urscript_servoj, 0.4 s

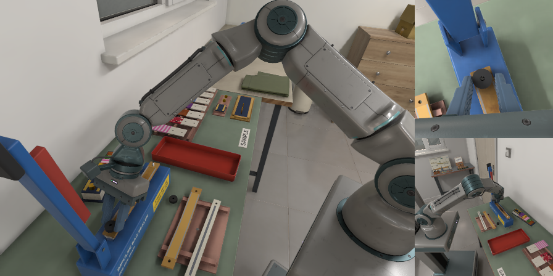R joints 4 57 51 94 -26 35 -53, 526 369 114, -8 45 -89, 99 17 0, 29. Torso joints 558. Base. Camera 180 515 609, 47 -65 -59, -78 -62 7
servoj([0.0675, 0.9970, 0.8815, 1.6415, -0.4540, 0.6152, -0.9172])
rq_move(188)
set_torso([0.558])
set_base([0.000, 0.000, 0.0000])

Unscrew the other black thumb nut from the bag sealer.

servoj([0.0666, 0.9732, 0.8757, 1.6851, -0.4535, 0.5813, -0.8998])
rq_move(190)
set_base([0.000, 0.000, -0.0026])
